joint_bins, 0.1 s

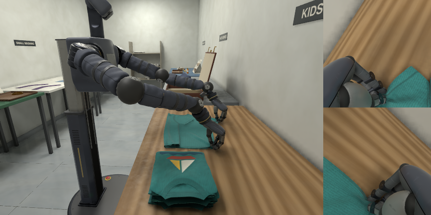R joints 67 38 -91 76 46 -48 55, 651 -216 16, -5 0 -100, 100 1 -5, 0, tips 16 40 124, 22 52 126, 2 46 125, -12 47 121, -28 49 110. L joints 63 4 -46 25 57 -49 -27, 736 108 16, -4 3 -100, -83 56 5, 0, tips 16 -41 125, 22 -53 126, 6 -51 126, -13 -47 122, -28 -49 109. Torso joints 722. Base. Camera 486 -1009 443, -10 95 -29, 100 9 -2

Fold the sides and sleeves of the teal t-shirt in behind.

128 128 128 128 128 128 128 0 128 128 128 128 128 128 128 128 128 128 128 128 128 128 128 128 128 128 128 128 128 128 0 128 128 128 128 128 128 128 128 128 128 128 128 128 128 128 128 128 128 128
